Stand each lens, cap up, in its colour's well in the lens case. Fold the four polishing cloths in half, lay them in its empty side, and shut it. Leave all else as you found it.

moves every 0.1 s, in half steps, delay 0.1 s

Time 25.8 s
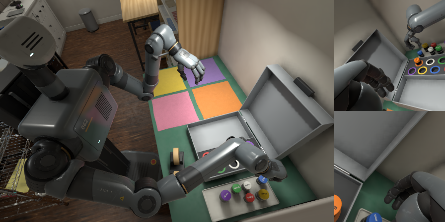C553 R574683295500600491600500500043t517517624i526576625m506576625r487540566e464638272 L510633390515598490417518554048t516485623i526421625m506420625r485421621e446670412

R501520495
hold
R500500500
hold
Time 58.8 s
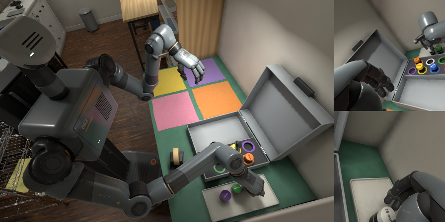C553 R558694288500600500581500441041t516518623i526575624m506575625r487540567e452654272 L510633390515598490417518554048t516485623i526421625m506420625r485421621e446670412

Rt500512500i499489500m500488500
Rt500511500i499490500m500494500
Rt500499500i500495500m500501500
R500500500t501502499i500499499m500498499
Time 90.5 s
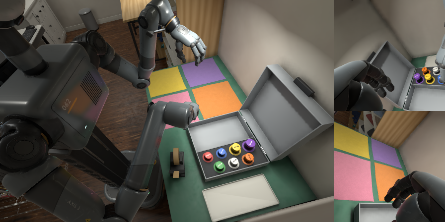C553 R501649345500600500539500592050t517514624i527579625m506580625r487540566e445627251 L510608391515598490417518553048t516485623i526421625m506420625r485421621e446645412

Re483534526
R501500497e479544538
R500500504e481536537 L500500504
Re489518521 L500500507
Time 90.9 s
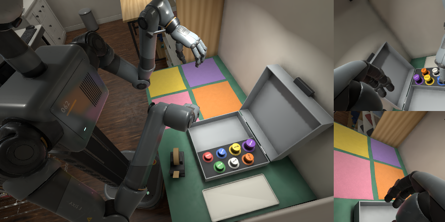C553 R501649343500600500540500592050t517514624i527579625m506580625r487540566e441633256 L510608389515598490418518554048t516485623i526421625m506420625r485421621e446645412

hold
L499500498
R501498497
hold
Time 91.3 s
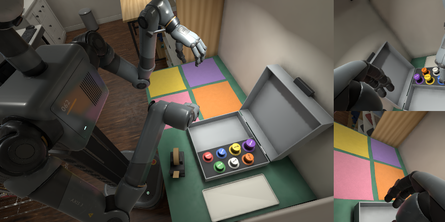C553 R501650344500600500539500592050t517514624i527579625m506580625r487540566e440635258 L510608390515598490418518554048t516485623i526421625m506420625r485421621e446645412

L500500500
B500500504
B500500511
R499500498 B501500519
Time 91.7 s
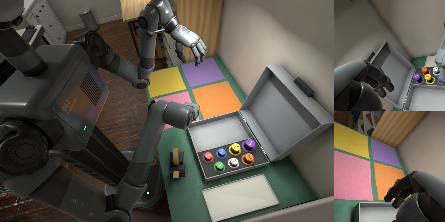C553 R501649345500600500539500592050t517514624i527579625m506580625r487540566e440635259 L509608390515598490417518553048t516485623i526421625m506420625r485421621e445645412

B501500526
L500500504 B501500532
R499500503 B501500539
B502500545
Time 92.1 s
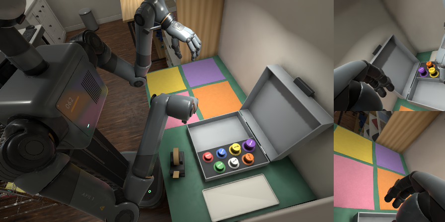C553 R501649354500600500531500595050t517514624i527579625m506580625r487540566e447635263 L505608401516598492413518546048t516485623i526421625m506420625r485421621e440645416

B502500550
R501500502 B502500555
B502500560
L498500501 B502500565
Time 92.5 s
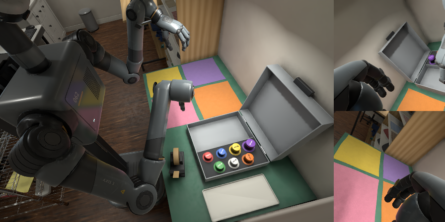C553 R499650372500600500515500599050t517514624i527579625m506580625r487540566e459635273 L495608419517598494407518531048t516485623i526421625m506420625r485421621e430645423

B502500570
R498498501 L498500501 B503500573
B503500576
B503500579
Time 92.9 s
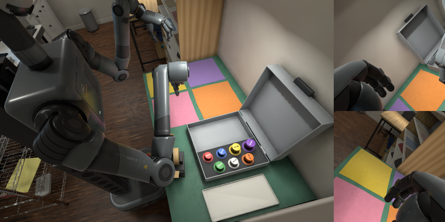C553 R490649396500600500494500600050t517514624i527579625m506580625r487540566e473635290 L477608441518598498402518511048t516485623i526421625m506420625r485421621e413645431

B503500581
B503500583
B502500584
L498498501 B502500584
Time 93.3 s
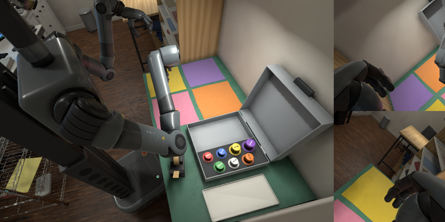C553 R475649420500600500469500595050t517514624i527579625m506580625r487540566e485635313 L451608460518598502403518486048t516485623i526421625m506420625r485421621e392645434

B503500584
B503500583
B503500581
B503500579
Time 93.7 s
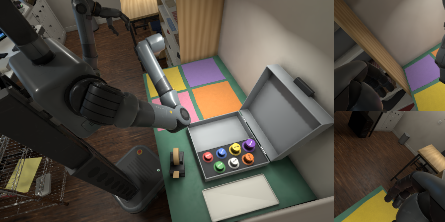C553 R454649440500600500446500584050t517514624i527579625m506580625r487540566e490635338 L421608473516598507409518462048t516485623i526421625m506420625r485421621e369644433

L499500498 B503500576
B503500573
B503500569
L502500499 B502500564
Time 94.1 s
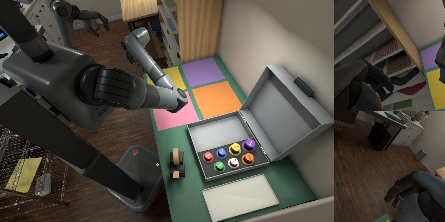C553 R431649453500600500428500570050t517514624i527579625m506580625r487540566e490635362 L391608477515598510420518442048t516485623i526421625m506420625r485421621e350645426

B502500558
B502500553
R502500499 B502500548
L502500499 B501500542
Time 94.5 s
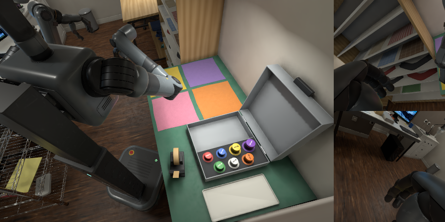C553 R412649459500600500417500556050t517514624i527579625m506580625r487540566e485635381 L368608476513598513432518429048t516485623i526421625m506420625r485421621e336645418

B501500535
L502498499 B501500529
B501500522
R502500499 B501500515
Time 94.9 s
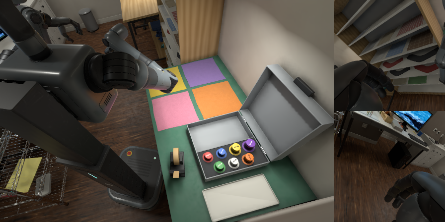C553 R400649461500600500412500547050t517514624i527579625m506580625r487540566e481635392 L355608473511598514439518423048t516485623i526421625m506420625r485421621e328645412

R504500500 L504500500 B501500508
B503500502
L502500499 B514500500
B530500499
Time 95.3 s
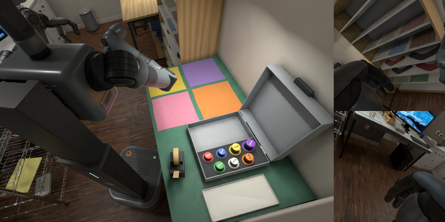C553 R399649462500600500411500545050t517514624i527579625m506580625r487540566e480635395 L353608473511598514441518421048t516485623i526421625m506420625r485421621e327645410

R501504509 B543500500
B550500500
B553500501
B547500501
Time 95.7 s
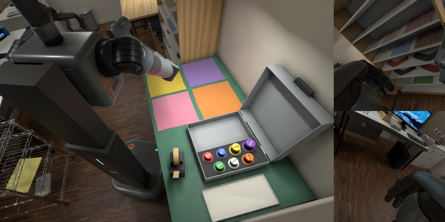C553 R403650482500600500411500546050t517514624i527579625m506580625r487540566e483635411 L358609493511598514441518421048t516485623i526421625m506420625r485421621e330645427

B536500501
B521500500
B507500499
B500500494
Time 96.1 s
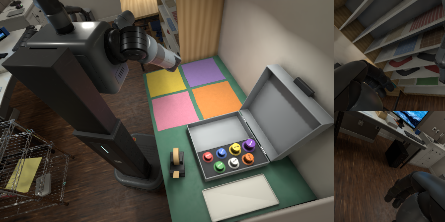C553 R405650495500600499411500545050t517514624i527579625m506580625r487540566e486635428 L360609507511599514441517421048t516485623i526421625m506420625r485421621e333645443

B499500487
B500500479
R505502504 B501500472
B501500466
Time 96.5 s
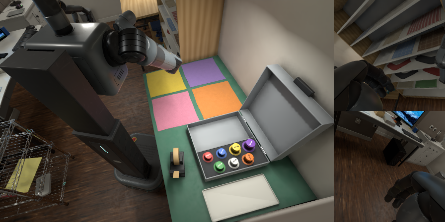C553 R408649493500600500412500548050t517514624i527579625m506580625r487540566e488635425 L363608506511598514439518423048t516485623i526421625m506420625r485421621e335645445

L503500501 B501500460
B501500455
L501498497 B502500450
B502500445
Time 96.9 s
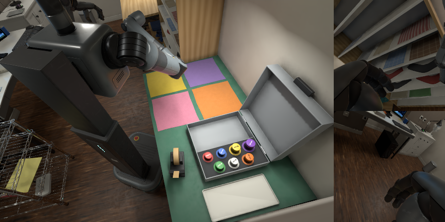C553 R425649492500600500420500560050t517514624i527579625m506580625r487540566e493635414 L382608511513598512428518432048t516485623i526421625m506420625r485421621e344645453

B502500440
B502500435
B502500431
R501498497 L501498497 B502500427
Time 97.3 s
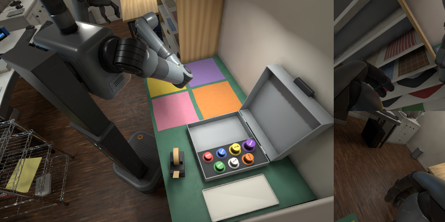C553 R446649486500600500433500574050t517514624i527579625m506580625r487540566e498635398 L408608513515598509417518447048t516485623i526421625m506420625r485421621e358645462

B502500424
R502500499 L502500499 B503500421
B503500419
B503500417
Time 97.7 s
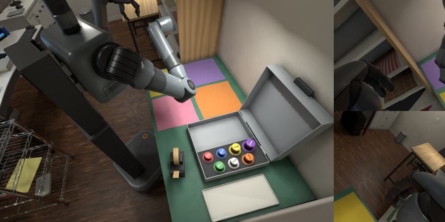C553 R470649473500600500452500588050t517514624i527579625m506580625r487540566e500635375 L439608508517598506407518468048t516485623i526421625m506420625r485421621e379644470

B503500417
B503500415
B502500416
B502500417
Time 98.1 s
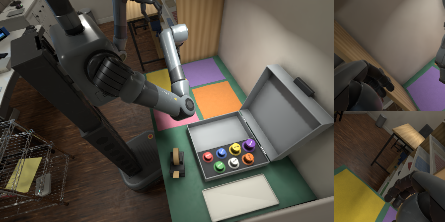C553 R492649453500600500476500597050t517514624i527579625m506580625r487540566e496635351 L471608495518598501402518493048t516485623i526421625m506420625r485421621e403645474

B503500418
B503500419
B502500422
B502500426
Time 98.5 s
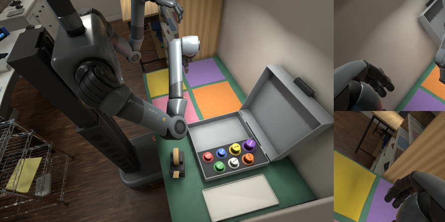C553 R508649429500600500500500600050t517514624i527579625m506580625r487540566e486635329 L497608474517598497403518517048t516485623i526421625m506420625r485421621e427645471

B503500428
B503500432
B502500437
B502500442
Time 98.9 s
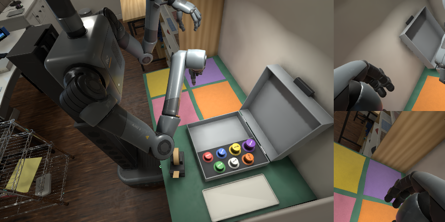C553 R515649408500600500519500598050t517514624i527579625m506580625r487540566e473635312 L514608455516598494408518535048t516485623i526421625m506420625r485421621e447645463

R498500501 B502500447
B501500453
L499500503 B501500458
B501500464
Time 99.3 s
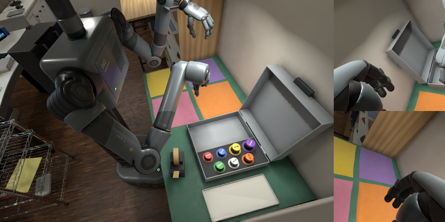C553 R519650387500600500537500593050t517514624i527579625m506580625r487540566e461635301 L526608433515598491416518551048t516485623i526421625m506420625r485421621e460645455

B501500471
R499500503 B501500478
B501500484
L498500504 B501500491
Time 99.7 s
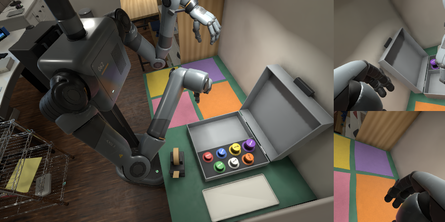C553 R519650378500600500544500590050t517514624i527579625m506580625r487540566e454635296 L530608423514598490421518558048t516485623i526421625m506420625r485421621e467645450

hold
hold
B500500500
Lt500502500i500498500
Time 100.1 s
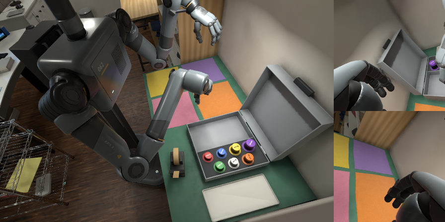C553 R519650377500600500545500589050t517514624i527579625m506580625r487540566e453635295 L530608422514598489421518559048t516485623i526421625m506420625r485421621e468645449

Lt500509501i501490501m500494500r501509497
Lt500518501i501484501m500485501r502529483
Lt501523499i502478499m500477500r503537464
Lt501519497m500478499r502527456
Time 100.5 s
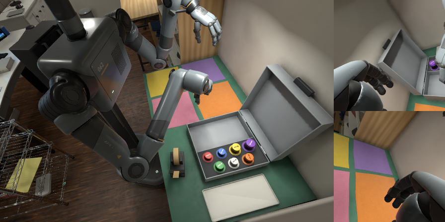C553 R519650377500600500545500589050t517514624i527579625m506580625r487540566e453635295 L530608422514598489421518559072t516498625i528408626m506411626r486440612e468645448

Li501489497r500512463
hold
Lr500500492
Lt500501500r500500497
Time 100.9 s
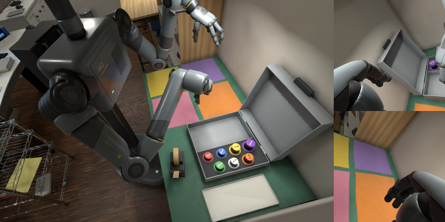C553 R519650377500600500545500589050t517514624i527579625m506580625r487540566e453635295 L530608422514598489421518559096t517512622i529397624m506393624r487460569e468645448

hold
hold
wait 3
R481510507500494500500 L496532498500506500500t500497501i500499500m500503500e477520458
R462520514500486500500 L492566495500510500500t500495502i500501500e451534420
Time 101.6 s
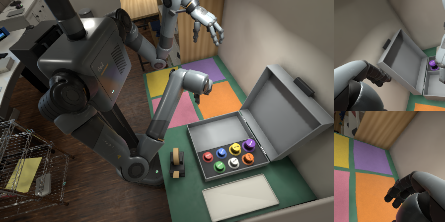C553 R519650377500600500545500589050t517514624i527579625m506580625r487540566e453635295 L530608422514598489421518559096t517513622i529397625m506393624r487460567e468645448

R453522515500484500500 L489576493500512500500i500502500m500506500e437534438
R453522515500484500500 L488574491502514499500t500490503i500502501m500502501e427526495
R455522518500484500500 L488576496503514501500t500499500i500502500m500502500e419518540
R456522520500484500500 L489576497501512502500t500496500i500505500m500505500e419510559
